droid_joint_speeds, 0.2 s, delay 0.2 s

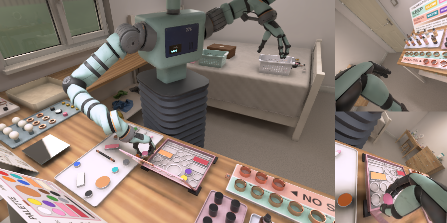R joints -9 60 -6 109 -112 74 97, 307 -348 82, 0 0 -100, 35 94 -1, 22, tips 13 23 104, 20 57 105, 5 57 105. L joints 113 79 -89 131 -127 86 -124, 418 176 411, 0 0 -100, -100 0 0, 81, tips 13 10 103, 18 -89 104, 3 -90 105. Torso joints 325. Base. Camera 863 -554 642, -73 43 -53, 53 85 -4

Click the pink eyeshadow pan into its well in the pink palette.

[0.90, -0.37, -0.64, -0.59, -0.12, 0.21, -0.30, 0.92, 0.000, 0.000, 0.000, 0.000, 0.000, 0.000, 0.000, 0.000, 0.000, 0.00, 0.00, 0.00, 0.01, 0.00, 0.00, 0.00, 0.00, 0.000, 0.000, 0.000, 0.000, 0.000, 0.000, 0.000, 0.000, 0.000, 0.000, 0.000, 0.000, 0.00]
